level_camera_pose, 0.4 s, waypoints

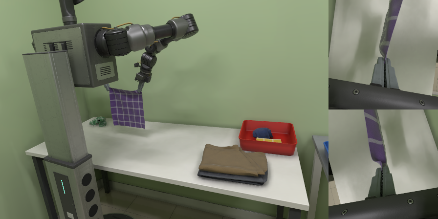R -179 300 1402, -38 90 21, 48 0 88, 2. L -407 301 1526, 35 92 -19, -48 0 -88, 2. Base. Camera 636, -2 30 95, 100 8 0
R455575600462590521548500588002 L398575631535592481452500412002 B500500500

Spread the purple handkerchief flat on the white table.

R454576599462590521548500588000 L397576630535592481452500412000 B500500499
